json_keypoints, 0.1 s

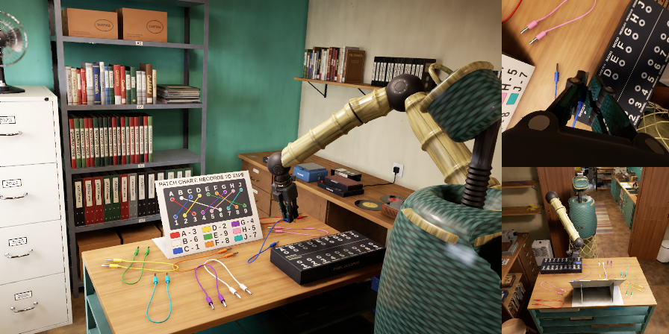R 788 -57 987, 9 -36 -93, -97 -24 -1, 13. Camera -450 802 1575, 85 -46 -26, -46 -88 5
{"arm": {"points": [776.9, -13.8, 1098.8, 803.8, -52.7, 987.3, 772.2, -60.4, 987.1]}}

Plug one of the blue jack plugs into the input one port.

{"arm": {"points": [758.9, -37.2, 1109.8, 770.4, -52.5, 990.9, 750.5, -54.6, 990.9]}}
